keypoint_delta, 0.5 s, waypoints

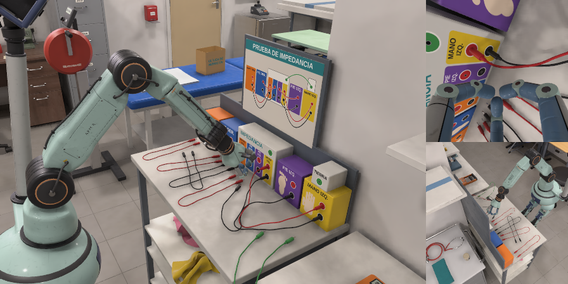R 131 728 1175, 50 77 39, -74 62 -27, 8, tips 0 -12 133, 11 6 132, -10 6 133. Camera 1677, 0 47 88, 100 -1 0

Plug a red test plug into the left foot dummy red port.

R447544543504516452515504456t500505497i495497496m506497496
